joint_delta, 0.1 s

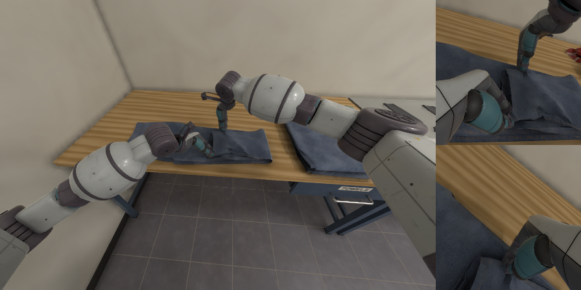R joints 110 21 -83 82 61 -79 56, 837 39 849, -26 -2 -97, 96 9 -26, 0, tips 19 52 153, 26 64 155, 3 61 155. L joints 63 47 -42 125 43 -67 91, 667 76 840, 0 -68 -73, -94 -26 24, 0, tips 19 -53 153, 28 -67 156, 5 -56 152. Torso joints 373. Base. Head 5 45. Camera 236 7 1325, 70 6 -71, 9 -100 0

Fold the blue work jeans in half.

R500501500502496502502500t503493499i503508499m502513500 L501501501501501499500500t503505498i501495498m500482502
